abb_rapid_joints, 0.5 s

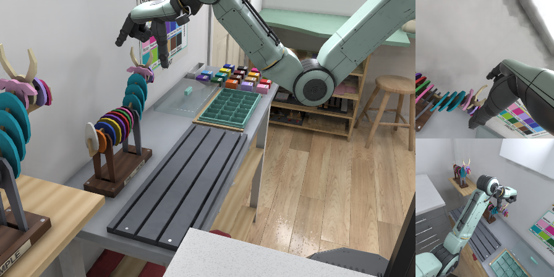R joints -13 30 107 -20 -84 7, 754 85 269, 30 -16 -94, 95 -6 31, 82, tips 19 -13 147, 20 123 149, 8 52 89, -14 49 79. Torso joints 659. Base. Camera 343 1002 580, 21 -84 -50, -97 -26 3
MoveAbsJ [-12.7,30.4,106.5,-19.9,-84.3,6.8], vmax, fine, tool0;
g_MoveTo 81.7;
Set_thumb [19.3,-13.2,147.4];
Set_index [19.9,123.0,149.1];
Set_middle [8.1,52.3,89.3];
Set_ring [-13.6,48.8,79.4];
Set_torso [659.4];
Set_base [0.0,0.0,0.0];

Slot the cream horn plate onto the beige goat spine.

MoveAbsJ [-10.8,31.1,116.3,-15.9,-98.5,3.5], vmax, fine, tool0;
g_MoveTo 81.8;
Set_thumb [19.3,-13.3,147.9];
Set_index [19.9,125.6,148.1];
Set_middle [8.1,52.1,89.0];
Set_ring [-13.4,49.0,78.8];
Set_base [0.1,0.0,0.0];
